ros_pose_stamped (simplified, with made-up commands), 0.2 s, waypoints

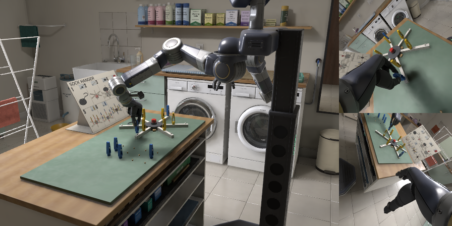R 270 -402 172, 0 0 -100, 71 71 0, 96, tips 15 -12 123, 21 106 124, 4 106 125, -13 107 122, -28 104 102. L 534 186 97, -1 -2 -100, 0 100 -2, 3, tips 15 -34 124, 16 -58 126, 7 -45 64, -10 -43 57, -22 -42 52. Base. Camera -252 1441 603, 42 -86 -30, -90 -43 -1
right_pose: {position: {x: 0.2701, y: -0.4022, z: 0.1722}, orientation: {x: 0.381, y: 0.924, z: 0.002, w: 0.001}}
right_gripper: {position: 0.0960}
right_thumb: {thumb_x: 0.0149, thumb_y: -0.0120, thumb_z: 0.1231}
right_index: {index_x: 0.0211, index_y: 0.1057, index_z: 0.1242}
right_middle: {middle_x: 0.0040, middle_y: 0.1063, middle_z: 0.1253}
right_ring: {ring_x: -0.0125, ring_y: 0.1067, ring_z: 0.1216}
right_little: {little_x: -0.0281, little_y: 0.1044, little_z: 0.1022}
left_pose: {position: {x: 0.5345, y: 0.1857, z: 0.0965}, orientation: {x: -0.001, y: -1.000, z: 0.011, w: 0.005}}
left_gripper: {position: 0.0026}
left_thumb: {thumb_x: 0.0150, thumb_y: -0.0339, thumb_z: 0.1243}
left_index: {index_x: 0.0157, index_y: -0.0580, index_z: 0.1258}
left_middle: {middle_x: 0.0067, middle_y: -0.0450, middle_z: 0.0638}
left_ring: {ring_x: -0.0101, ring_y: -0.0426, ring_z: 0.0566}
left_little: {little_x: -0.0221, little_y: -0.0416, little_z: 0.0516}
base: {forward: 0.0000, left: 0.0000, turn_left: 0.000}

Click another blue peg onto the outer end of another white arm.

right_pose: {position: {x: 0.2701, y: -0.4022, z: 0.1722}, orientation: {x: 0.381, y: 0.924, z: 0.003, w: 0.001}}
left_pose: {position: {x: 0.5347, y: 0.1854, z: 0.0940}, orientation: {x: -0.001, y: -1.000, z: 0.011, w: 0.005}}
left_gripper: {position: 0.0002}
left_thumb: {thumb_x: 0.0160, thumb_y: -0.0409, thumb_z: 0.1223}
left_index: {index_x: 0.0169, index_y: -0.0504, index_z: 0.1235}
left_middle: {middle_x: 0.0066, middle_y: -0.0447, middle_z: 0.0634}
left_ring: {ring_x: -0.0099, ring_y: -0.0433, ring_z: 0.0558}
left_little: {little_x: -0.0210, little_y: -0.0407, little_z: 0.0512}
base: {forward: 0.0000, left: -0.0002, turn_left: 0.000}
